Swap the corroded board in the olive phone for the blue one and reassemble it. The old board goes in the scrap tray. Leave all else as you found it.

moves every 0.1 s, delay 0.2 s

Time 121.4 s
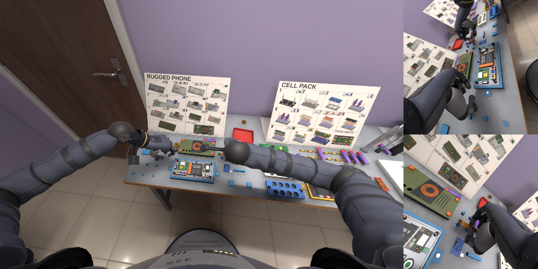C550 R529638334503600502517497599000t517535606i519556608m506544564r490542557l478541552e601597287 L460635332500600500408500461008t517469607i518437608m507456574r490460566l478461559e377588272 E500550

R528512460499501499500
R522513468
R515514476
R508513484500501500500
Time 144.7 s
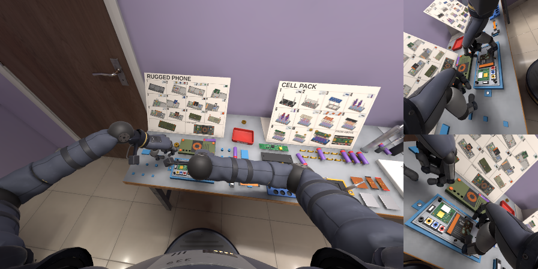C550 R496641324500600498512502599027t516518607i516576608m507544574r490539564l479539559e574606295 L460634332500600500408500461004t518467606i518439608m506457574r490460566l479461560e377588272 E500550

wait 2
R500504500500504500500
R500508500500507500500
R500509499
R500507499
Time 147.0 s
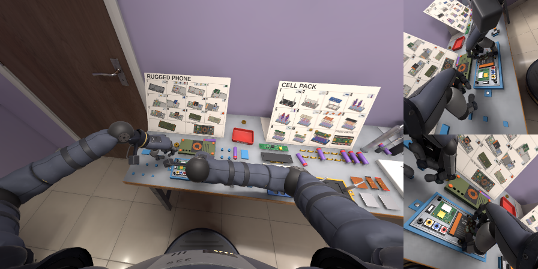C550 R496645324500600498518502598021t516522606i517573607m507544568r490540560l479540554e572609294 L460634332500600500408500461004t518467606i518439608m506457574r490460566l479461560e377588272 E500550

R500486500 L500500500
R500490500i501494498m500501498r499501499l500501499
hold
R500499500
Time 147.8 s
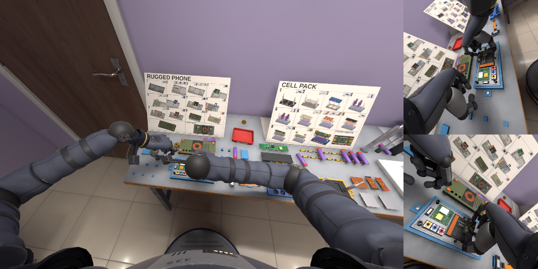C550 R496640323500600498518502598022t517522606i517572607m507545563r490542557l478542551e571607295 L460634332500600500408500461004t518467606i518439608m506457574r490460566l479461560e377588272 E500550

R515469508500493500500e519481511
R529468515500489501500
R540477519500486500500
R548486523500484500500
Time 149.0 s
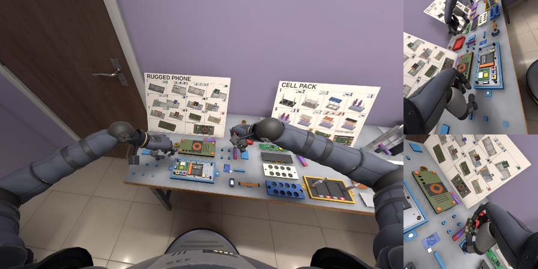C550 R539627344500600498464502593022t516522606i517572607m507545563r490542556l478542551e617582280 L460634332500600500408500461004t518467606i518439608m506457574r490460566l479461560e377588272 E500550

R541499520500488500500
R533499516500491500500
R524500512501495500500
R512500506501497500500
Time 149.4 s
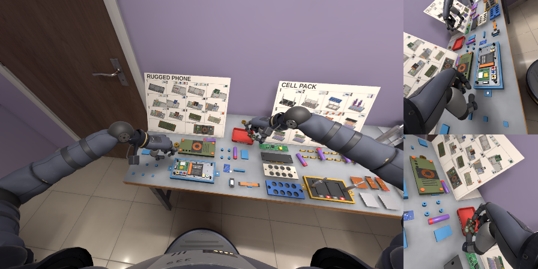C550 R559626354500600499446501584022t516522606i517572607m507545563r490542556l478542551e624575274 L460634332500600500408500461004t518467606i518439608m506457574r490460566l479461560e377588272 E500550

R504500501
hold
hold
hold
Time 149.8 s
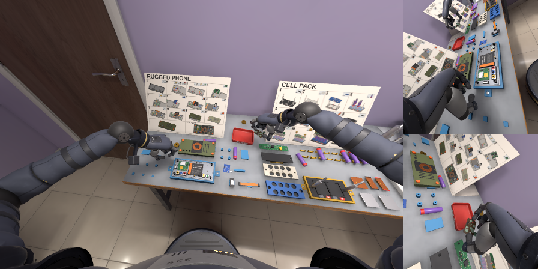C550 R566626357499600500441500581022t516522606i517572607m507545563r490542556l478542551e625574273 L460634332500600500408500461004t518467606i518439608m506457574r490460566l479461560e377588272 E500550

R493501508
R486503517
R479509526
R476516530
R478527526500500499500e475513526
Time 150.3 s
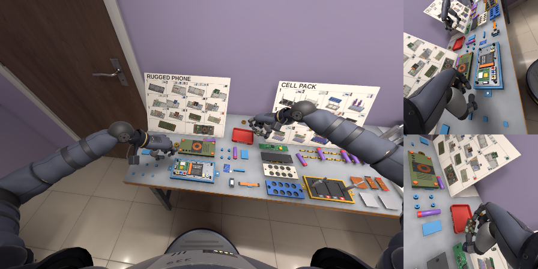C550 R564626360500600500441500581022t516522606i517572607m507545563r490542556l478542551e622576276 L460634332500600500408500461004t518467606i518439608m506457574r490460566l479461560e377588273 E500550

R485534518
R492533510t502507498i500494499r500501500
R497528503
R500521500
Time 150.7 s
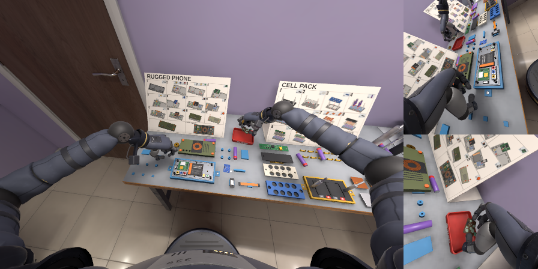C550 R555637371500600499441501581022t516522606i517572607m507545563r490542556l478542551e613582286 L460634332500600500408500461004t518467606i518439608m506457574r490460566l479461560e377588272 E500550

R501515499t501505498i501496499
R500511500t500504498i500497499m500500502r500500501l500499501
R500508500t500503499
R500504500t500501500i500499500m500500501l501500500
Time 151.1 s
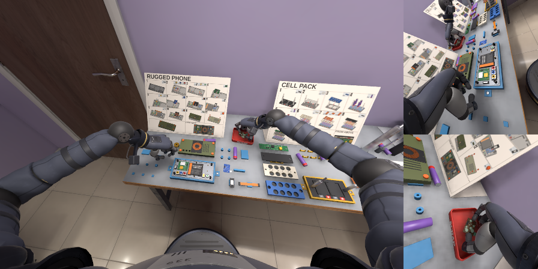C550 R554647372500600499441501581021t517522606i516573608m507545563r490543556l478542551e610586287 L460634332500600500408500461004t518467606i518439608m506457574r490460566l479461560e377588272 E500550

Rt500499500i500501500m500500499r500500499l500501499
Rt500497500i500502500m500500498
Ri500503500
Rm500499503r500499502l501499502
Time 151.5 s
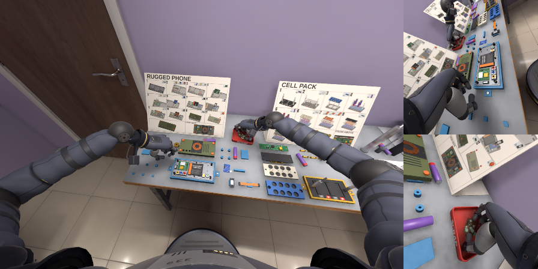C550 R554649372500600500441501581022t517522606i516573608m507545564r490543557l478542552e609587287 L460634332500600500408500461004t518467606i518439608m506457574r490460566l479461560e377588272 E500550

R500500500t499499500m500499506r500497504l500499502
Ri500500499m500500506r500498506l501498505
Rt499499500m500500506r500499504l500499503
Rm500500505l501498503
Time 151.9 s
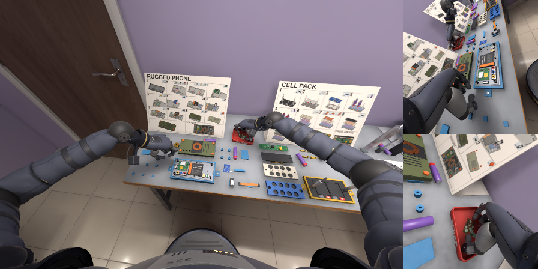C550 R554649372500600500441501581025t517519606i516576608m507544565r490542558l478541552e609587287 L460634332500600500408500461004t518467606i518439608m506457574r490460566l479461560e377588272 E500550

Rm500500504r500500502l501499503
R500499500r500500502
R500493500r500500502l500500502
R500485500m500500501r500500502
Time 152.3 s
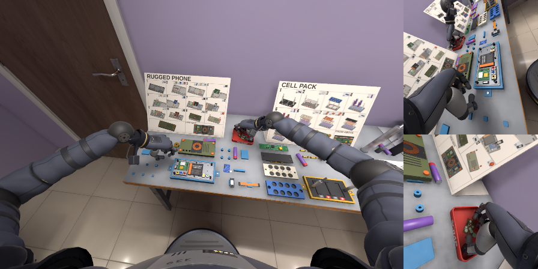C550 R554649372500600500441501581026t516519606i516576607m507544573r490540563l479539557e609587287 L460634332500600500408500461004t518467606i518439608m506457574r490460566l479461560e377588272 E500550

R500477500l500500501
R500474500
R500482500
hold
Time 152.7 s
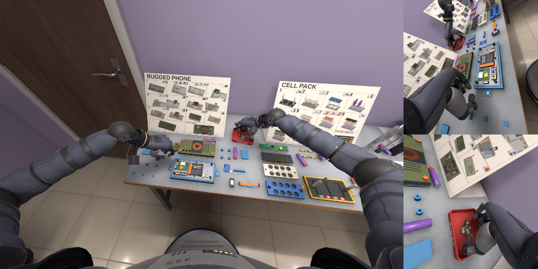C550 R554644372500600500441501581026t516519606i516576607m507544574r490540565l479539559e611585287 L460634332500600500408500461004t518467606i518439608m506457574r490460566l479461560e377588272 E500550

hold
hold
hold
R498492497500501500500
R495486491500503500500
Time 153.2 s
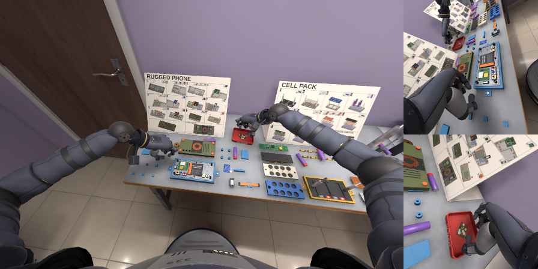C550 R554639372500600500441501581026t516519606i516576607m507544574r490540566l479539559e611583287 L460634332500600500408500461004t518467606i518439608m506457574r490460566l479461560e377588272 E500550

R489487479500508500500
R482494468499512500500
R479498463499515500500e507502490
R480499463499517500500
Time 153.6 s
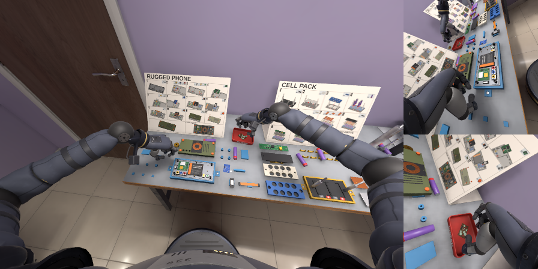C550 R551635368500600500446500584026t516519606i516576607m507544574r490540566l479539559e614582285 L460634332500600500408500461004t518467606i518439608m506457574r490460566l479461560e377588272 E500550

R481500465499518500500
R481500467499518500500
R481500468500518500500
R481502468500518500500
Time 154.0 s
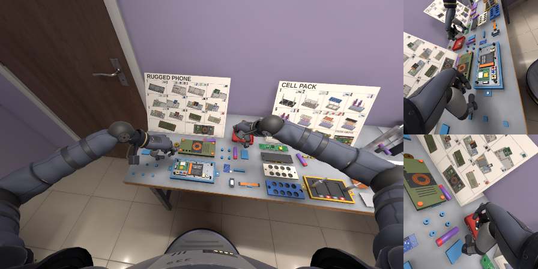C550 R543635353500600499467501595026t516519606i516576607m507544574r490540566l479539559e615584281 L460634332500600500408500461004t518467606i518439608m506457574r490460566l479461560e377588272 E500550

R481504468499518500500
R481507468499518500500
R483511469499516500500e481520504
R485516472499514500500e482519502
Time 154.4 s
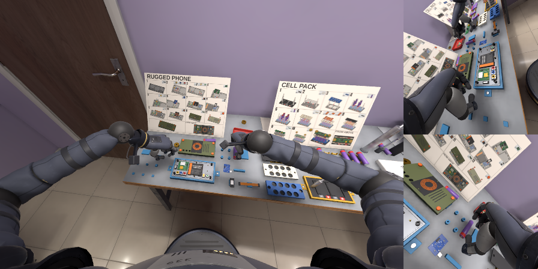C550 R536635341500600499490501600026t516519606i516576607m507544574r490540566l479539559e611592282 L460634332500600500408500461004t518467606i518439608m506457574r490460566l479461560e377588272 E500550

R489517480499511500500
R493517488500507500500
R497515494500505500500
R499513498
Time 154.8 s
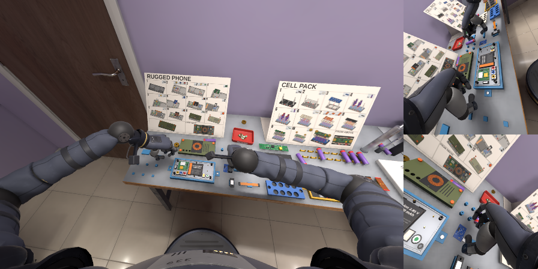C550 R529641328499600498515502599026t516519606i516576607m507544574r490540566l479539559e604600282 L460634332500600500408500461004t518467606i518439608m506457574r490460566l479461560e377588272 E500550

R500507500499502499500
R500502500
R499500500500500500500
hold
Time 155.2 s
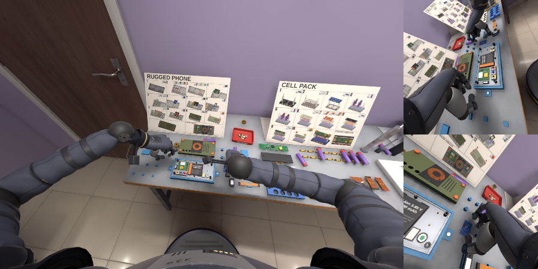C550 R528646326499600498519502598026t516519606i516576607m507544574r490540566l479539559e601603281 L460634332500600500408500461004t518467606i518439608m506457574r490460566l479461560e377588272 E500550

hold
hold
R501505500
R501510500
R501512500
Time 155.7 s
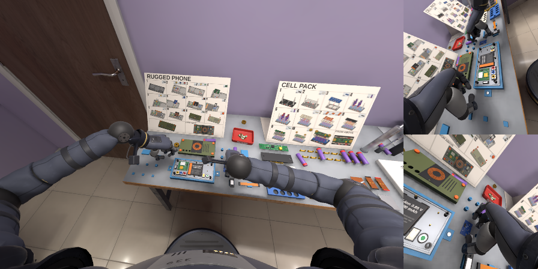C550 R528646326499600498520502598026t516519606i516576607m507544574r490540566l479539559e601603281 L460634332500600500408500461004t518467606i518439608m506457574r490460566l479461560e377588272 E500550

R500510500
R500507500
R500507500500500500500
R501505501i500502501
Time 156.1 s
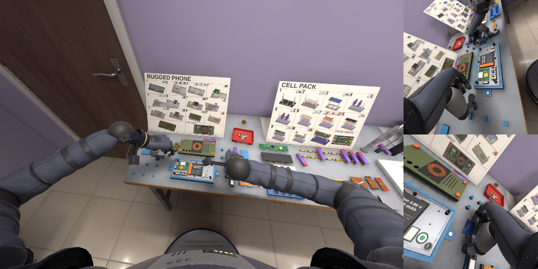C550 R528650326499600498520502598026t516519606i516575607m507544574r490540566l479539559e601604280 L460634332500600500408500461004t518467606i518439608m506457574r490460566l479461560e377588273 E500550

Ri499502501
Ri499503502
Rt500503500i500497501
Rt501510500i500496501
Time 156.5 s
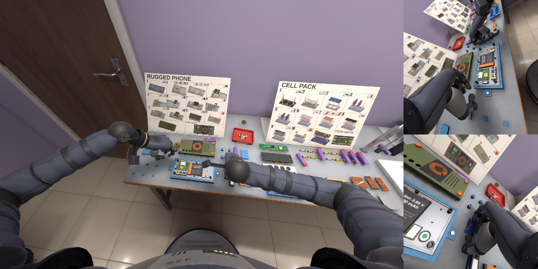C550 R527651326499600499520501598025t516519606i517573607m507544574r490540566l479539559e601605279 L460634332500600500408500461004t518467606i518439608m506457574r490460566l479461560e377588273 E500550

Ri500496501
Rt500501500i500499500
Rt500501499i500497499m500500498r500500499l500500499
Rt500503498i501494498m500500497r500500497l501500497
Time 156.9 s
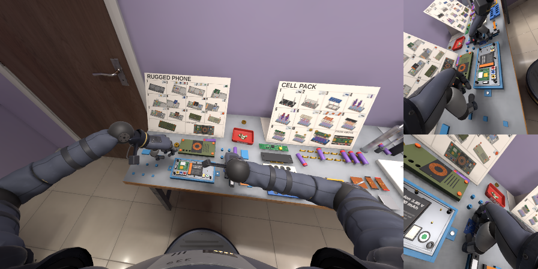C550 R527651326499600499520501598022t516521607i517572608m507544574r490540566l479539559e601605279 L460634332500600500408500461004t518467606i518439608m506457574r490460566l479461560e377588273 E500550

Rt500505498m500500497
Rt500506498i501493498m500500497r500500497l501501497
Rm500500497r500500497
Rm500500497r500500497l500500498
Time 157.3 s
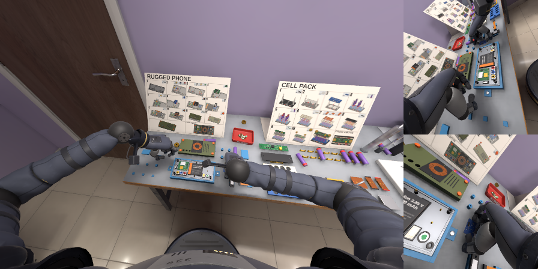C550 R528651326499600499520501598022t517521607i517572607m507544571r490540563l479539557e601605279 L460634332500600500408500461004t518467606i518439608m506457574r490460566l479461560e377588273 E500550

Ri501493499m500500497r500500497l500500498
L499500501
R501499500m500500497r500501497l500501498 L492500502
R501495500 L482500503
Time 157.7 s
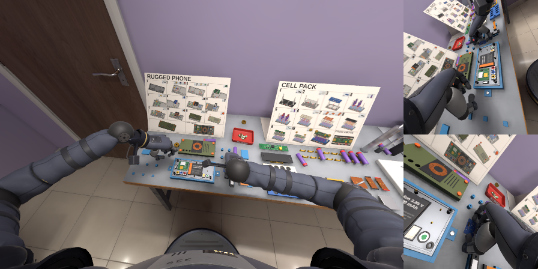C550 R528651326499600499520501598022t517521607i517572607m507544567r491540559l479540554e601605279 L460634332500600500408500461004t518467606i518439608m506457574r490460566l479461560e377588273 E500550

R501488500m500500497l500501498 L472501503
R498480500t500505498m500501498r499501499e500493508 L465500504500501501500
R490473499500498500500t500503499i501495498l500501499e494493514 L464500504
R481471498500497500500t499502499i500496498m500500501r499501500l500500501 L468500504
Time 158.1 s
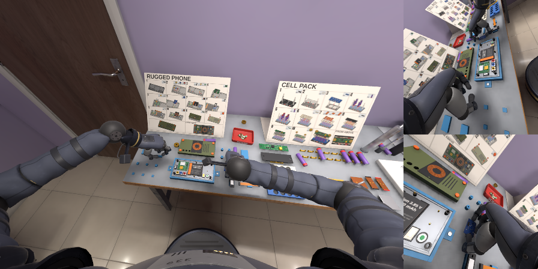C550 R528648326499600498520502598022t517521607i517572608m507544564r491541557l479541552e601604280 L451635333500600500408500461004t518467606i518439608m506457574r490460566l479461560e374585269 E500550

R470478498500496500500m500499502r500501502 L480500503
R461488497500496500500m500499503r500500502l500499502 L493500501
R461498496500497500500t500502499
R468504497501498500500e471506511
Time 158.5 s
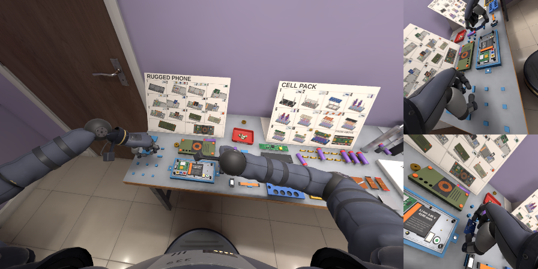C550 R518637325499600499515501599022t516521607i517572608m507544565r490542558l478541552e595603286 L440634334500600500408500461004t518467606i518439608m506457574r490460566l479461560e370581264 E500550

R477508498501498500500
R485510499
R493512499
R498511499
